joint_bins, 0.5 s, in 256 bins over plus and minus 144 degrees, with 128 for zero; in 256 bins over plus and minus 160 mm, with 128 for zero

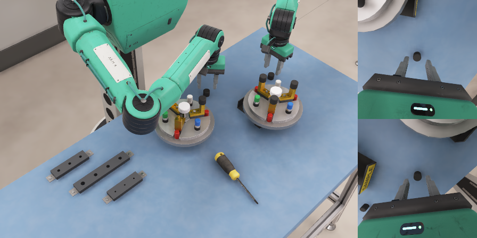R joints 77 10 -91 119 -103 93 -26, 361 60 51, 0 0 -100, -71 -71 0, 44. L joints 102 64 -116 125 -95 74 -30, 455 304 51, 0 -1 -100, -100 0 0, 44. Torso joints 623. Base. Camera 1135 -741 1116, -50 43 -75, 66 75 0

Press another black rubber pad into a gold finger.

126 128 126 127 125 126 127 102 128 128 128 128 128 128 128 103 128 128 128 128
